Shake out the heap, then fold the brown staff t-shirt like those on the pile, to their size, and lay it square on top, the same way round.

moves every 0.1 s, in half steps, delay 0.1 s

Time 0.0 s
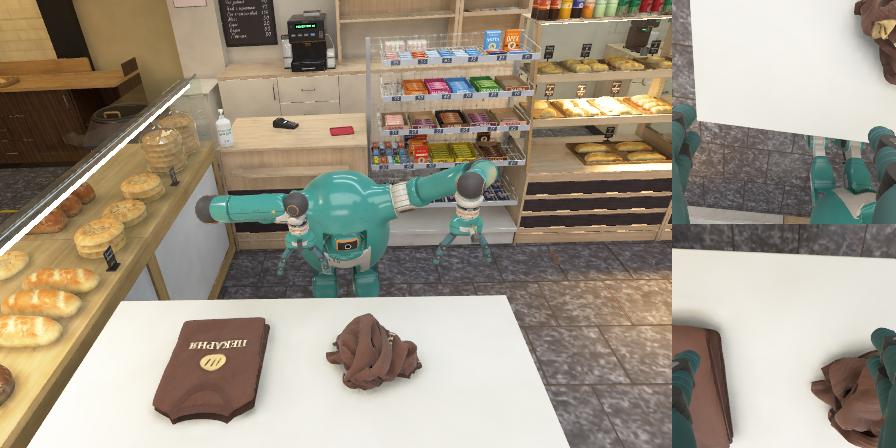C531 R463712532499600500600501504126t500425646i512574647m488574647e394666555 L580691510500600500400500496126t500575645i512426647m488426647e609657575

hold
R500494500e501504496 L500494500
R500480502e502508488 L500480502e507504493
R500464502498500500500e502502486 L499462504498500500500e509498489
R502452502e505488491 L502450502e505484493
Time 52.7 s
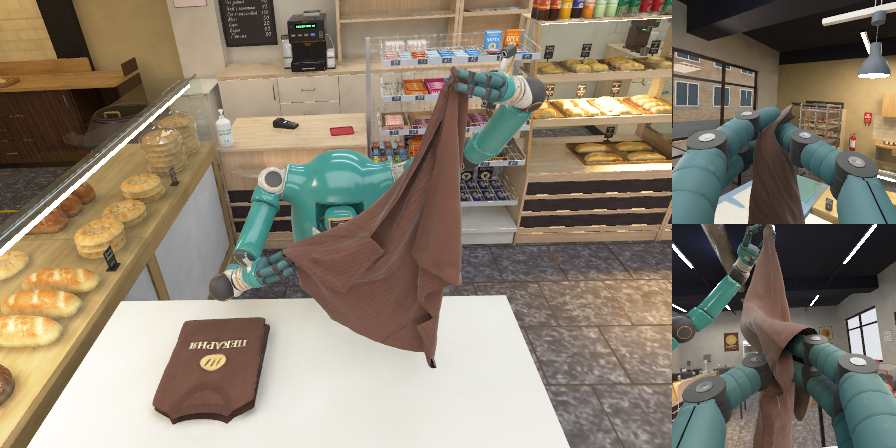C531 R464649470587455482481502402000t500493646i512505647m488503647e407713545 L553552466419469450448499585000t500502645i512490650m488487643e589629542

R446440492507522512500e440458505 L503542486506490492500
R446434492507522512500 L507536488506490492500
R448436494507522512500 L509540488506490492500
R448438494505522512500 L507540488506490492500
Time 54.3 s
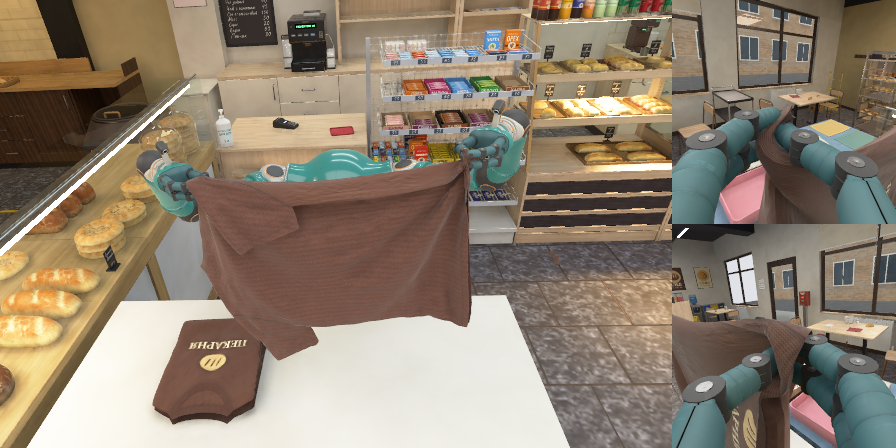C531 R419597462565496424424501435000t500493646i512505647m488502646e381655553 L558588454436498423423500564000t500501645i512490650m488487643e609646547

R476472497 L504518494
L502504498502498500500
hold
hold
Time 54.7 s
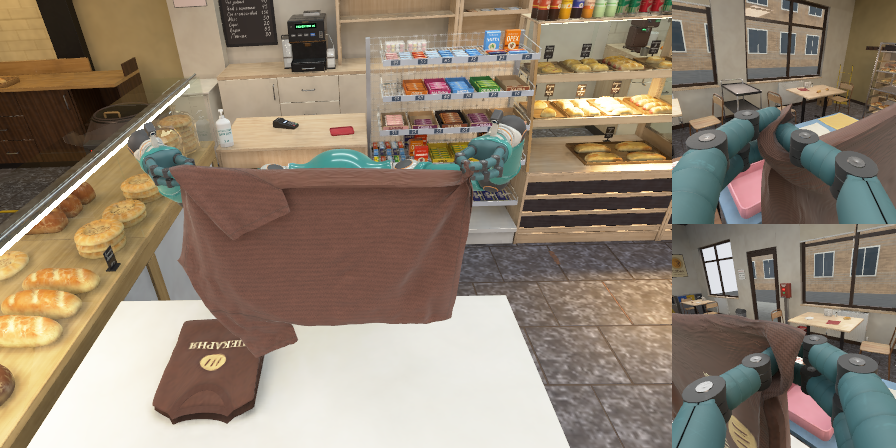C531 R415592461559500420420500441000t500493646i512505647m488502646e382651553 L558592452438500422422499562000t500502645i512490650m488487643e609646547

hold
R500498502
hold
hold
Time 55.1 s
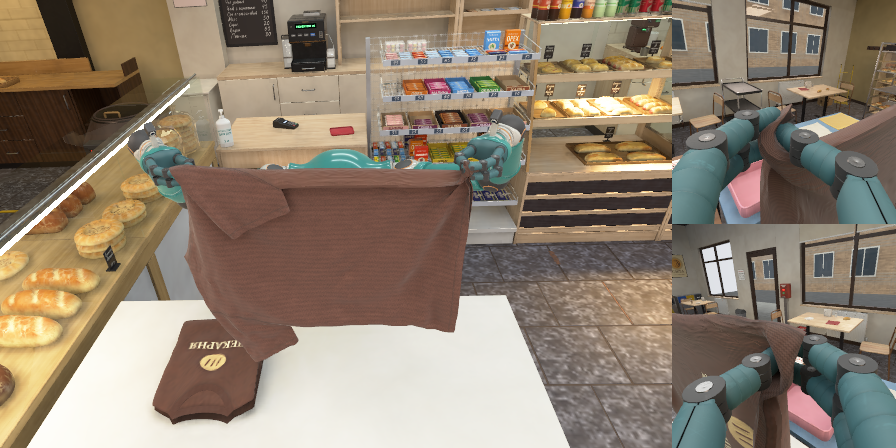C531 R415591461559500420420500441000t500493646i512505647m488502646e382651553 L558592452438500421421499562000t500502645i512490650m488487643e609646547

hold
hold
hold
hold
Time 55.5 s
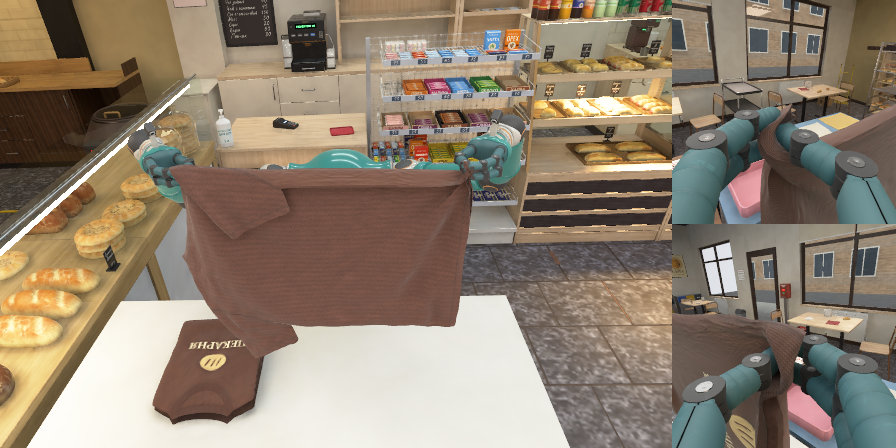C531 R414591461559500420420500441000t500493646i512505647m488502646e382651553 L558592452438500421421499562000t500502645i512490650m488487643e609646547

hold
hold
hold
hold
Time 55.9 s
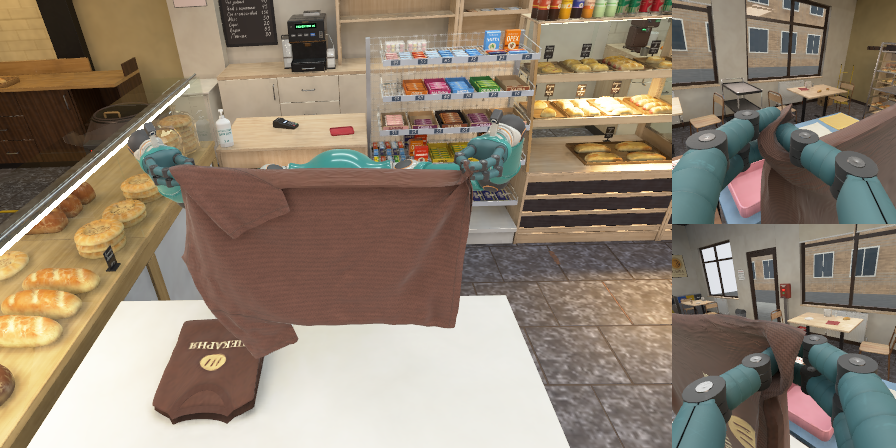C531 R414591461559500420420500441000t500493646i512505647m488502646e382651553 L558592452438500421421499562000t500502645i512490650m488487643e609646547

hold
hold
hold
hold
hold
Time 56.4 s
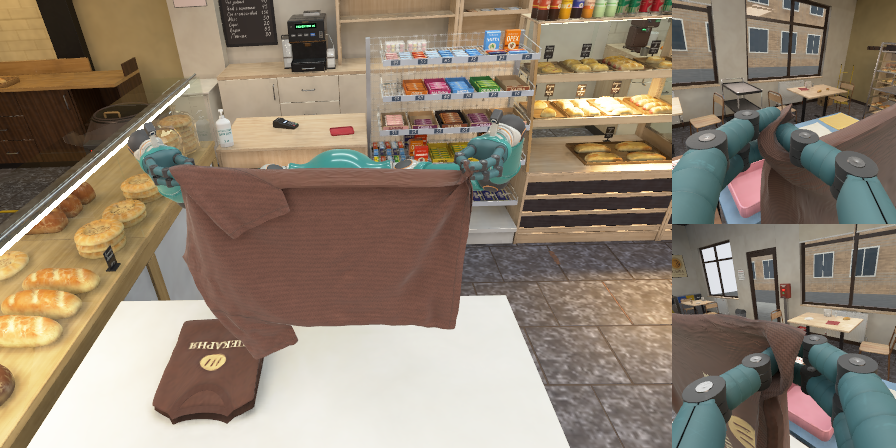C531 R414591461559500420420500441000t500493646i512505647m488502646e382651553 L558592452438500421421499562000t500502645i512490650m488487643e609646547

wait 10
B501503500
B502508500
B504514500
B506520500
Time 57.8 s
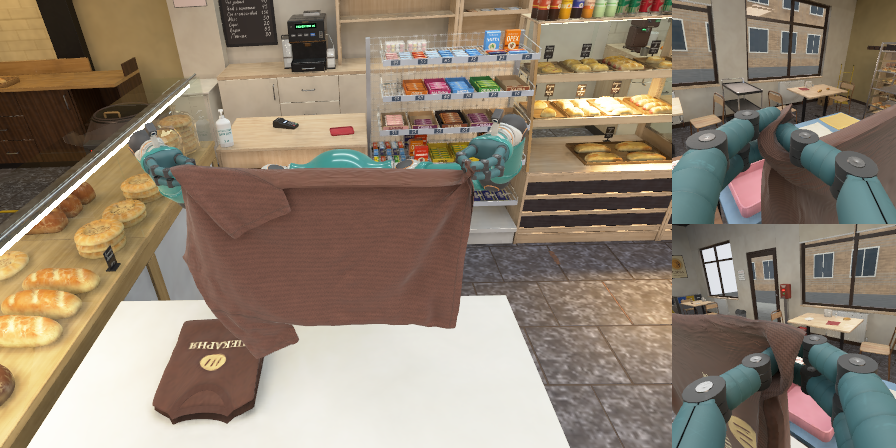C531 R417591460559500420420500441000t500493646i512505647m488502646e385651552 L560591451438500421421500562000t500502645i512490650m488487643e612646546

L508502498 B507524500
B508528500
B509531500
B510533500
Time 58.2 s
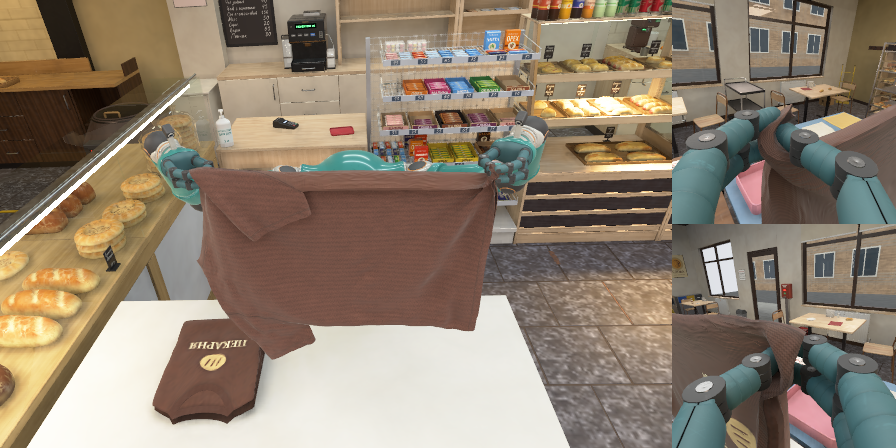C531 R429591456559500420420500441000t500493646i512505647m488502646e397651548 L572592447438500421421499562000t500502645i512490650m488487643e624646542

B511535500
B511536500
B511536500
B510535500
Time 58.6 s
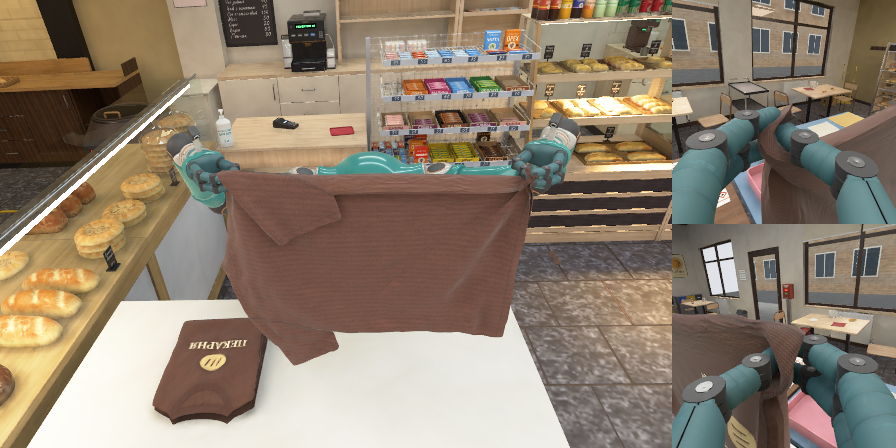C531 R445591450559500420420500441000t500493646i512505647m488502646e412651542 L588592441438500421421499562000t500502645i512490650m488487643e639646537

B510533500
B509530501
B508527501
R496500500 B507523500
